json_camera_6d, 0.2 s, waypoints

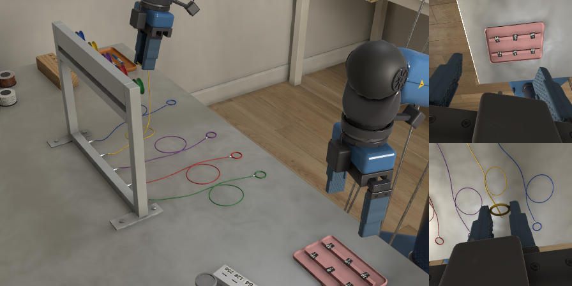R -155 -181 1297, -22 88 41, -56 -46 69, 25. L 204 93 870, -1 84 55, -29 -53 80, 94. Camera 733, 1 -84 -55
{"right": {"position": [-0.155, -0.181, 1.297], "rotation": [-0.800, 0.077, -0.596, -0.559, -0.459, 0.691], "gripper": 0.025}, "left": {"position": [0.204, 0.093, 0.870], "rotation": [-0.956, 0.150, -0.250, -0.292, -0.526, 0.799], "gripper": 0.094}}

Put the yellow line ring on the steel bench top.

{"right": {"position": [-0.112, -0.131, 1.363], "rotation": [-0.815, 0.149, -0.560, -0.558, -0.460, 0.690], "gripper": 0.019}, "left": {"position": [0.205, 0.093, 0.870], "rotation": [-0.956, 0.150, -0.250, -0.292, -0.526, 0.799], "gripper": 0.094}}
